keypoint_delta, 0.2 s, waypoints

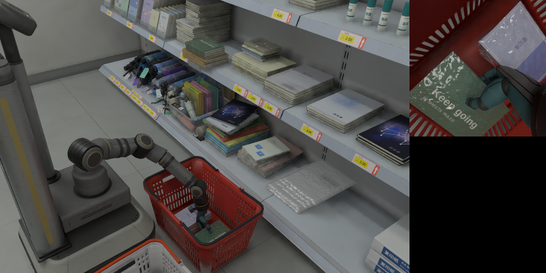R 13 1315 1168, 49 62 -62, -38 78 49, 27, tips 13 20 105, 17 59 106, 4 59 105. Base. Camera 1378, 0 56 83, 100 0 0

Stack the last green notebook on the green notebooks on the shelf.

R496495505503490497510484488t500504500i500500500m500495500 B500500500
